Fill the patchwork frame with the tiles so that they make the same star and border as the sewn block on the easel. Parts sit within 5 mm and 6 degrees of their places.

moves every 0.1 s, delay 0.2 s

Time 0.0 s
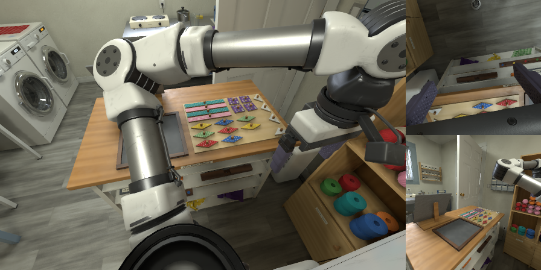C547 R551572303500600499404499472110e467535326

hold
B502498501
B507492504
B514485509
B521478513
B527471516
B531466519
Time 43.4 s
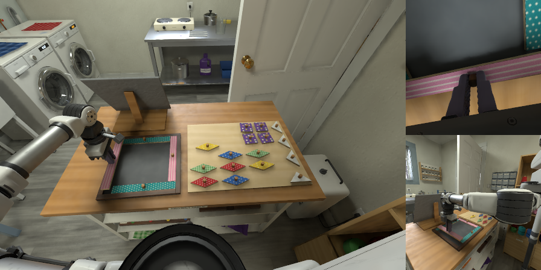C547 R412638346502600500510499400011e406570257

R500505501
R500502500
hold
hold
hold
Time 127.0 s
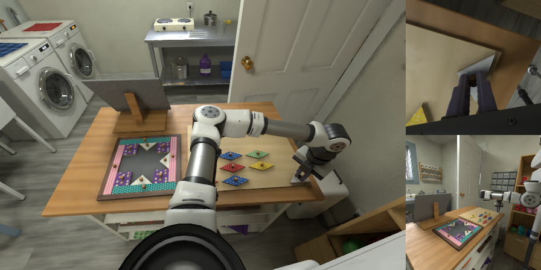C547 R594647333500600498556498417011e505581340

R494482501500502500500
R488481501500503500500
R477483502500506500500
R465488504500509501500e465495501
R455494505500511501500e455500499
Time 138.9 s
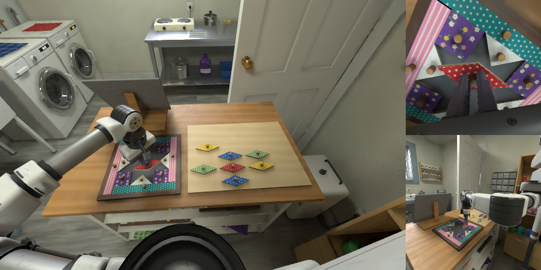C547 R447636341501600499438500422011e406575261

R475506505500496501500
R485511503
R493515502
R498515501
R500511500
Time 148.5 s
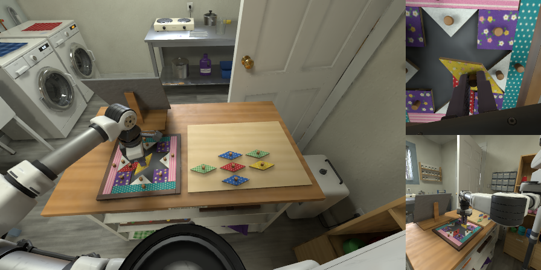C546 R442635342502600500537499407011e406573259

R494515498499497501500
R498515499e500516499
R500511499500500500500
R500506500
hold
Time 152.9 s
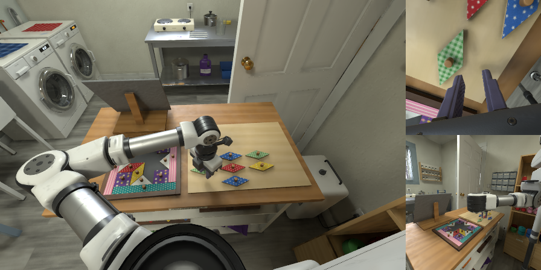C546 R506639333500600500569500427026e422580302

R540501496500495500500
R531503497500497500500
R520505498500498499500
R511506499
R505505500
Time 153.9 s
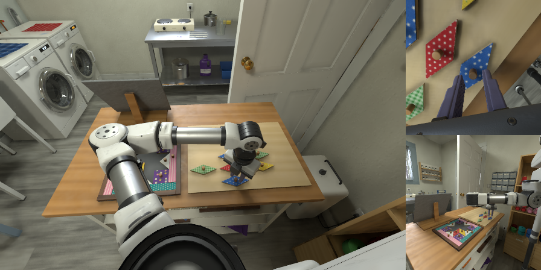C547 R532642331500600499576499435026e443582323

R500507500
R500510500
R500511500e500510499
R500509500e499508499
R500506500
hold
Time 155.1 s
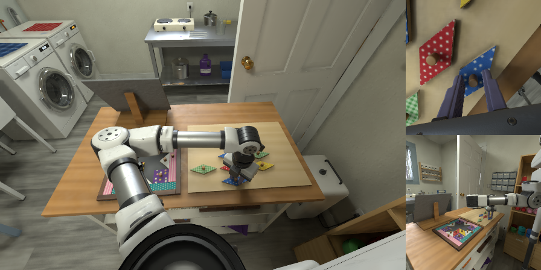C547 R532646331500600499576499435026e443585323

hold
hold
R500496500
R500490500
R498484500500501500500
R493480501500503500500
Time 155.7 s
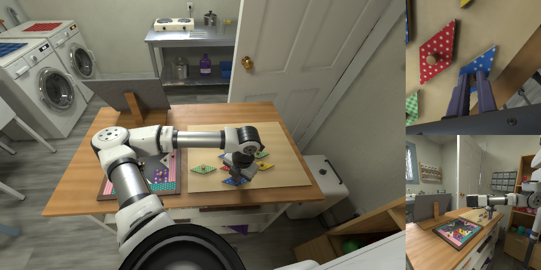C547 R532646331500600499576499435011e443585323

R483481502500506500500
R473485503500510500500
R463491504500514500500
R455496505500517501500e465499465
R451500505500519501500
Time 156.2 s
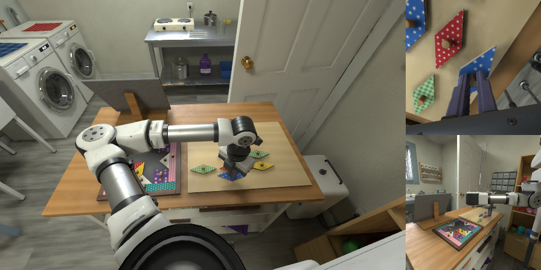C547 R526637331501600499570499429011e437580318

R450501505500520500500
R450500506500520500500
R450499506500519501500
R450500505500519501500e479500458
R450500505500520500500
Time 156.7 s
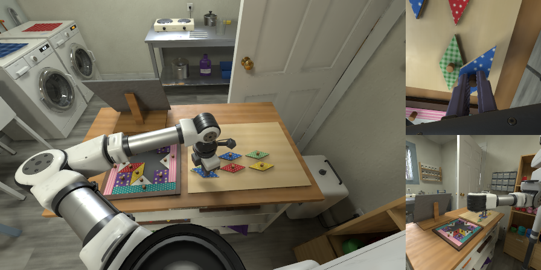C547 R501637334501600500542499409011e419579296

R450500506500520500500
R450500506500520501500
R450500505500520501500
R450500505499520500500e492500468
R453500505499518500500e494502473
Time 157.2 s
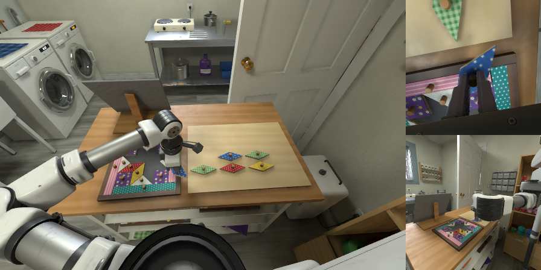C546 R474637337501600500507500400011e409578274

R458500505500517500500
R466502504500514501500
R475505503500510501500
R485511501500506501500
R493516501500503500500
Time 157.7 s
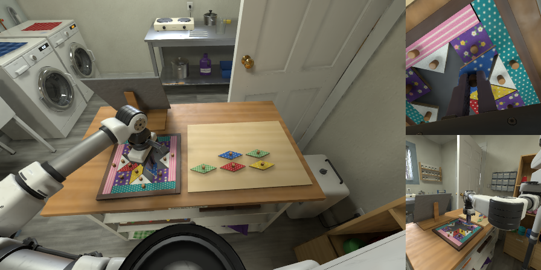C547 R451635339501600499476500403011e406576261

R497516501
R499511500
R500505500
hold
hold
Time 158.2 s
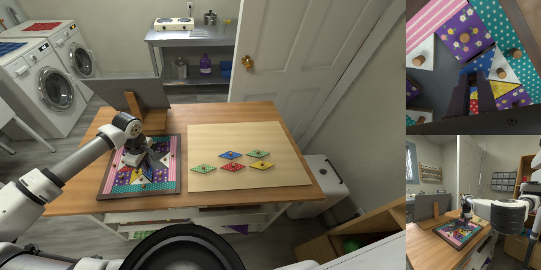C547 R447642340501600499470499405011e406579260

hold
R500502500
R500503500
R500504500500499500500
R500504500
R500505499
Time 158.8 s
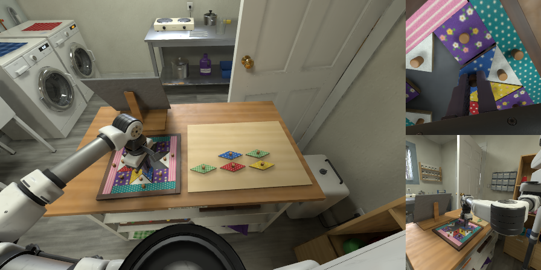C547 R447643340501600499470499405011e406579260

R500505499
R500504499
R500504499
hold
hold
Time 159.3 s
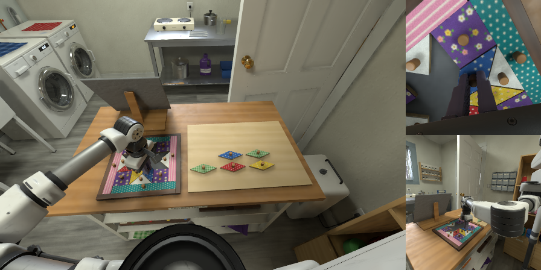C547 R447645339501600499471499404011e406580260

hold
R500500500500500500515
hold
hold
hold
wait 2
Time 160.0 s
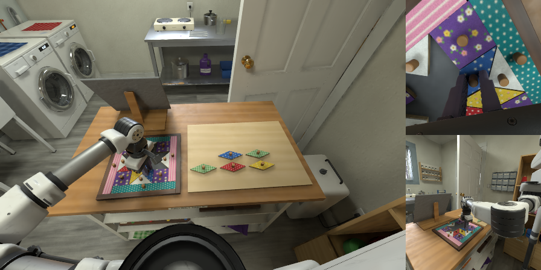C547 R447646339501600499471500404025e406581259

R500497500
R500492500
R503487500500501500500
R507484500500502500500
R516484501500503500500
R527488502500505500500
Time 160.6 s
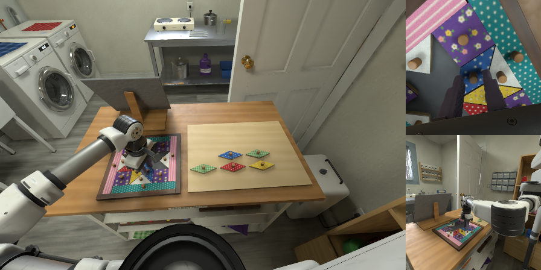C547 R447643339501600499471500404026e406579260

R537493503500508500500
R544497504500510500500
R548499504500511500500
R549500503500511500500e511504538
R549501503500510500500
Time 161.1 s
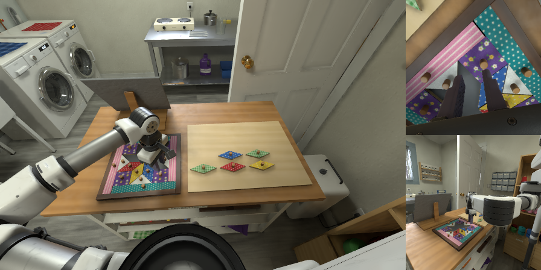C546 R462637340501600499460500408026e408576269

R549501503500510499500
R547500503500510499500
R543500503500509500500
R536501503500508500500
R528503502500506500500
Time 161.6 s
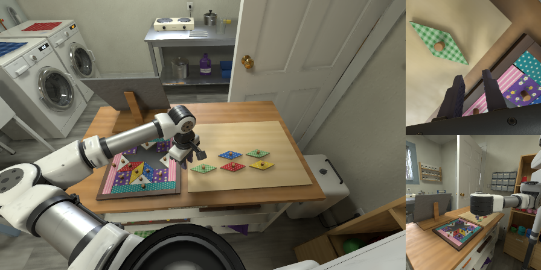C547 R486637342501600499444499417026e415577290

R518505501501504499500
R510506501
R505505500500501500500
hold
hold
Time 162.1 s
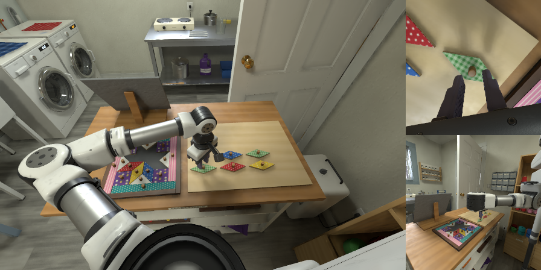C547 R501639343501600500435500424026e422578301

hold
hold
R500504500
R500508500
R500510500
R500510500
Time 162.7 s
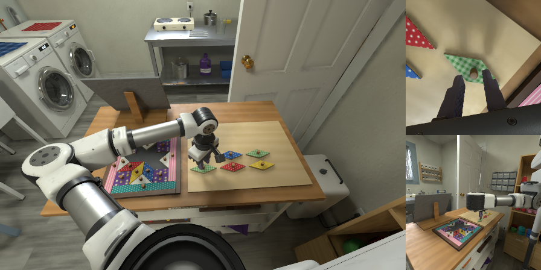C546 R502640343500600499435500424026e422578302

R500508500
R500505500
R500503500
hold
hold
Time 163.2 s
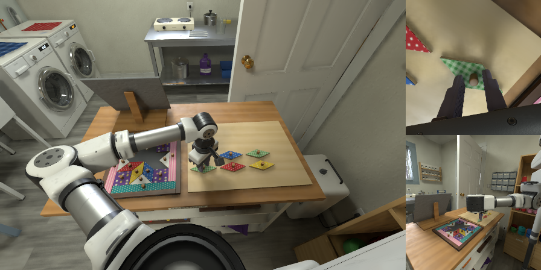C547 R502644343500600499435500424026e422580302

hold
R500499500500500500474
hold
R500500500
hold
hold
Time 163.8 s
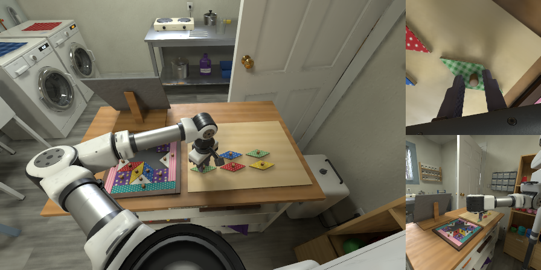C547 R502645343500600499435500424026e422580302

hold
R500496500
R500490500e499500499
R497484500500501500500e499496498
R492481501500502500500
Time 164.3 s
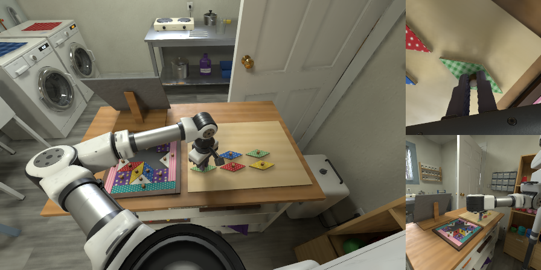C547 R502644343500600499435500424011e422580302

R482481502500504500500
R470485503500507500500
R458491504500509500500
R450496505500511500500
R446499505500512500500
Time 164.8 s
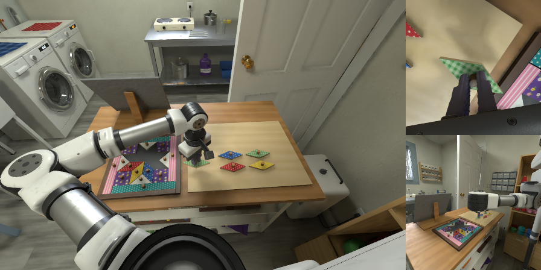C547 R492635344500600500429500430011e418576296

R445500505500512500500e487502465
R448501505500511501500e489502469
R452501504500510501500e492500474
R461502503500509501500e495501480
R473505502500507500500
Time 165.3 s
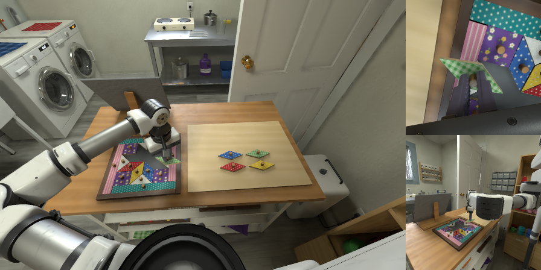C546 R464635347501600500416501446011e410575277

R484512501500504500500
R492517501
R497515501
R499511500
R500506500
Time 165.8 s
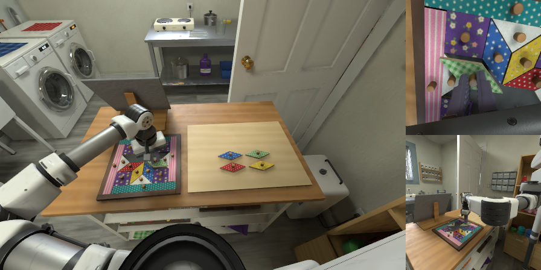C547 R454641347501600500412501453011e408578270

hold
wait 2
R500500500
R500501500
R500503500
R500505500
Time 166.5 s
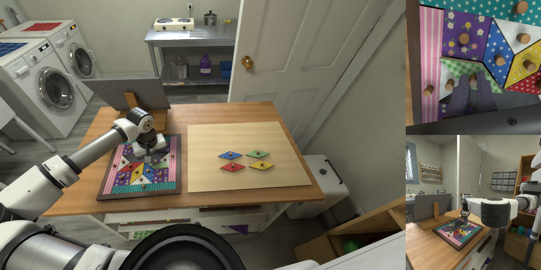C547 R453643347501600500412501453011e408580270

R500505500
R500505500
R500505500
R501505500
hold
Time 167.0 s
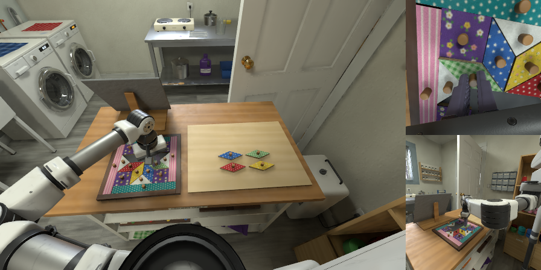C546 R453645348501600500412501453011e408581270

hold
R501500500
R501496500
R501492500
R500491500
R500495500
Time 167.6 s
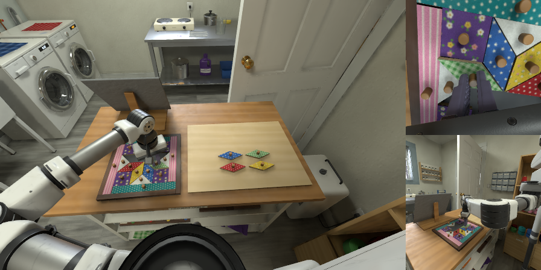C547 R453645347501600500412501453011e408581270

hold
hold
R500500500504501503500
R499501500507502505500
R499502500505501504500
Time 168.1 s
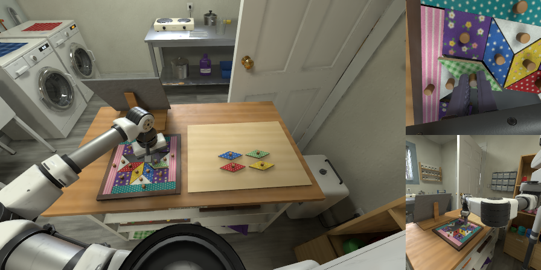C547 R453643348500600500412501453011e408579270

R500502500
R500504501
R500505500
R500505500
R501505500
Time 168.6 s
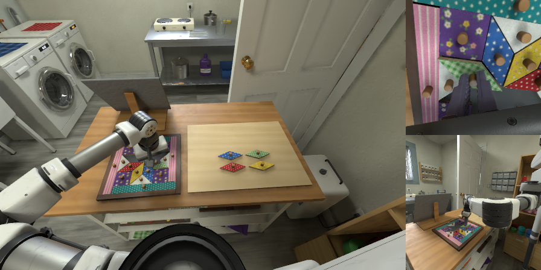C547 R453644348496600506411499454011e408579268

R501505500
R500505499
hold
R500501500
hold
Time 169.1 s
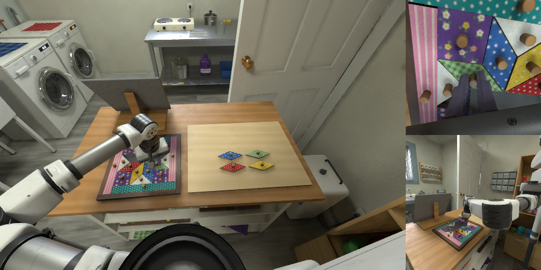C546 R453646348496600506411499454011e408580269

hold
R500501500500500500515
hold
hold
hold
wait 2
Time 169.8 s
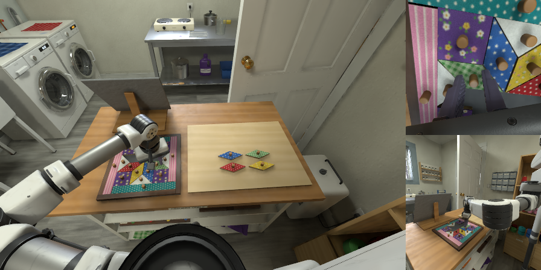C547 R453647347496600506411499454026e408580268

R500497500
R500491500
R503486500
R508484500
R517485500499501500500
R527488499499502500500e504497517
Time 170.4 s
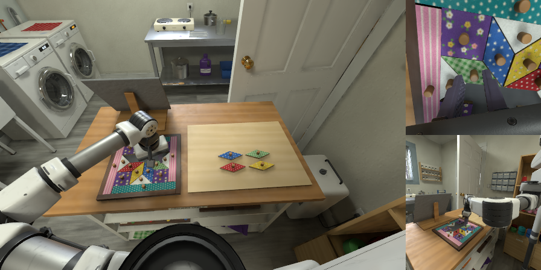C546 R454642347496600506411499454026e408579269

R538492498499502499500e507501524
R546496499499502499500
R550499499499503499500
R551501498499503499500
R550501498498502498500
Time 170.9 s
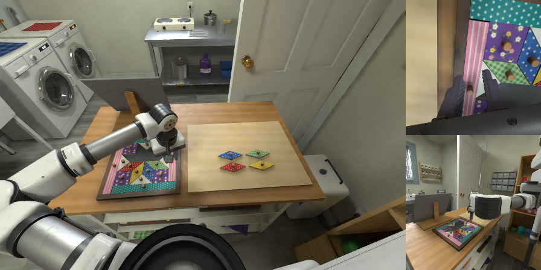C546 R472637347496600505410499457026e410576279

R550500498498502498500
R551500499499503499500
R551500498499503499500e526506539
R550500498499503499500
R550500499498502499500
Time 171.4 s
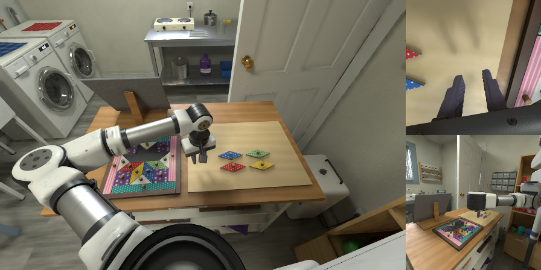C546 R499637346498600502408499462026e420577299

R549500499498502499500
R545500498499502499500
R537501499500502499500
R528503499500502499500
R519506499
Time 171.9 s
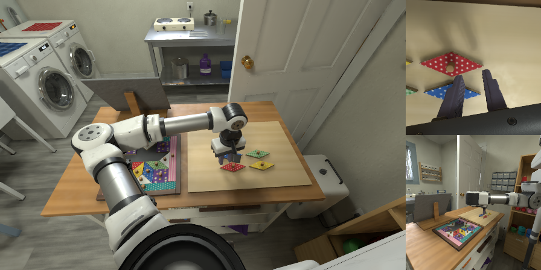C547 R522638345499600500406499465026e437578319

R510506500
R504505500
hold
hold
hold
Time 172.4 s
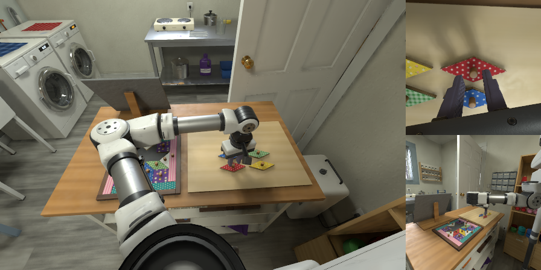C547 R531640345500600500406500467026e444580324

R500504500
R500508500
R500510500
R500510500
R500509500
R500505500499500500500
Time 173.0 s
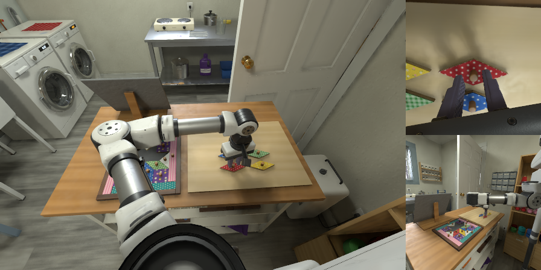C547 R531643345500600500406500467026e444581324

R500502500
hold
hold
hold
R500500500500500500474
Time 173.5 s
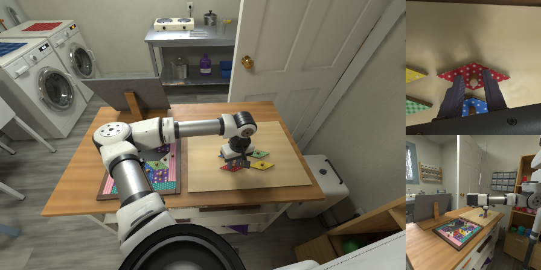C547 R531645345500600499406500467026e445582324

hold
hold
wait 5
R500496500
R500490500
R497484501e496497498
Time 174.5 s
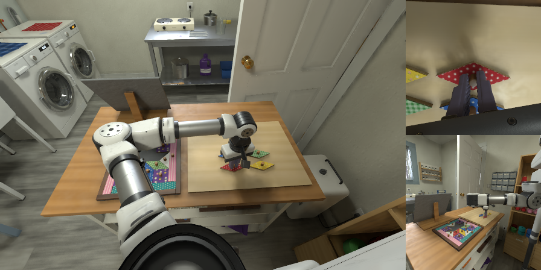C547 R531645345500600499406500467011e445582324

R493481502500499500500e493493496
R483482503500498500500e485492490
R471485505500496500500
R461490506500494500500
R453496508500493500500
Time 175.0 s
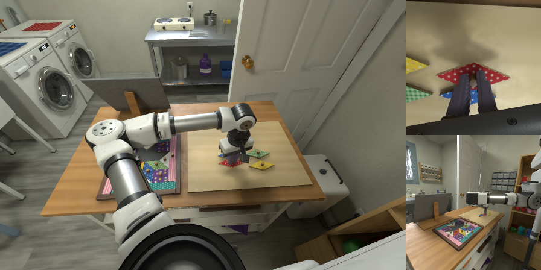C547 R528637346500600499406500465011e441579322

R449499509500492500500
R447500509500492500500
R447500509500492500500
R447500509500492501500e476502466
R448500509500492501500
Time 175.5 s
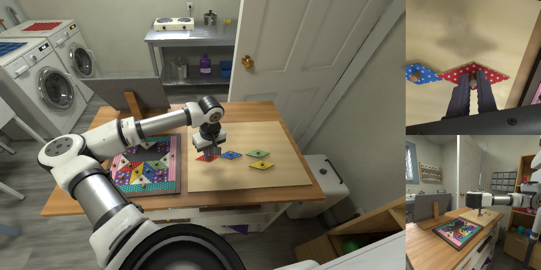C547 R503634350501600499411500454011e425577306

R448501509500492500500
R447500509500492500500
R447500508500492501500
R451500508500493501500
R456500507500494500500
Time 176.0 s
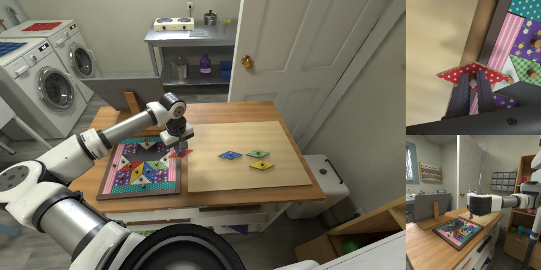C547 R475635355501600499419501441011e414577289

R464502506500495500500
R474506505500496501500
R484511503500497501500e499509496
R492515501e500512498
R497515500e500507499
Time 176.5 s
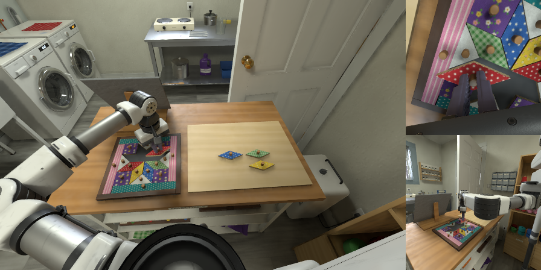C546 R455635358501600499426500433011e411577280

R499511500e500505499
R500506500e500502500
Re500500500
hold
hold
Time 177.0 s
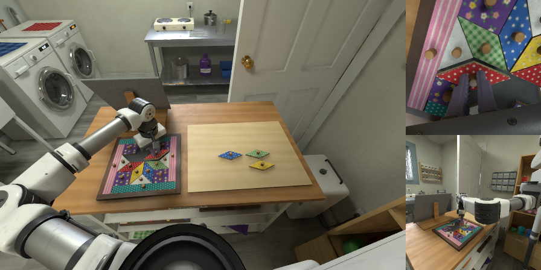C547 R452642358501600499427500432011e411581279

hold
R500501500
R500502500
R500503500
R500504500
R501505500
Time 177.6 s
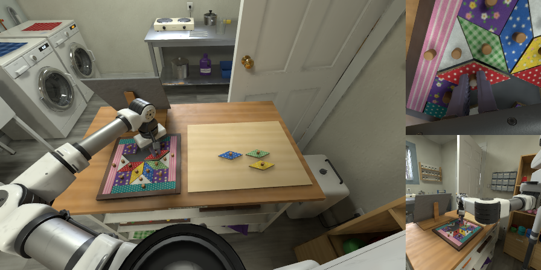C547 R452643358501600499427500432011e411581279

R502506500
R502505500
R501503500
R501502500
hold
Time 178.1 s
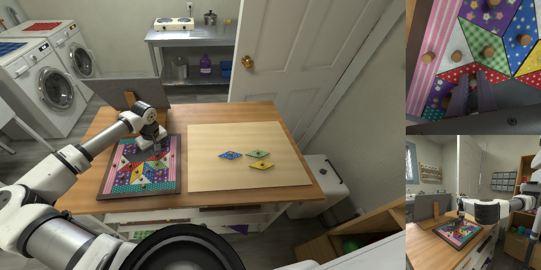C546 R453645358501600499427500432011e411582279

hold
hold
R501500500500500499515
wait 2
R501500500500501500500
hold
